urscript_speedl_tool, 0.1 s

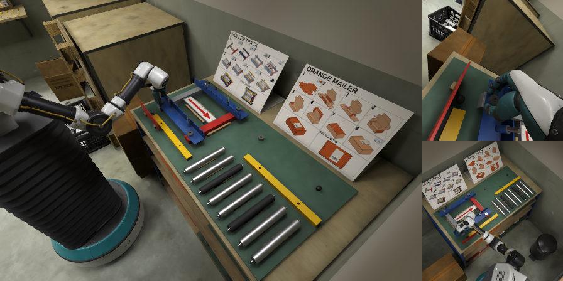R -319 695 948, -1 100 0, -42 0 91, 24, tips 15 29 124, 23 65 125, 7 70 127, -10 40 66, -22 39 59. Base. Camera 757, -5 73 68, 100 6 0

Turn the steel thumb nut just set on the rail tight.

speedl(in_tool([-0.050, -0.002, 0.003, 0.00, 0.00, 0.00]), a=5)
rq_move(198)
set_thumb([0.000, 0.000, 0.000])
set_index([0.000, 0.000, 0.000])
set_middle([0.000, 0.000, 0.000])
set_ring([0.000, 0.000, 0.000])
set_little([0.000, 0.000, 0.000])
set_base([0.000, 0.000, 0.00])
